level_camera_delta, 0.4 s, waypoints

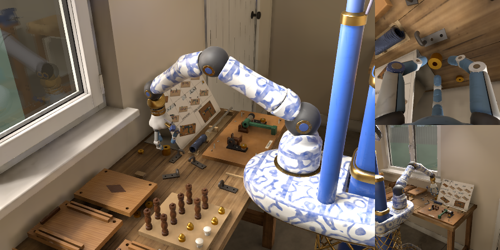R -133 823 1388, 8 99 13, -99 10 -10, 49, tips 0 -33 147, 28 16 146, -28 16 147. Base. Camera 893, -2 47 88, 100 5 0

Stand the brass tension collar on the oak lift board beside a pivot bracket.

R502518518500500501501t500500500i500500500m500500500 B499500500
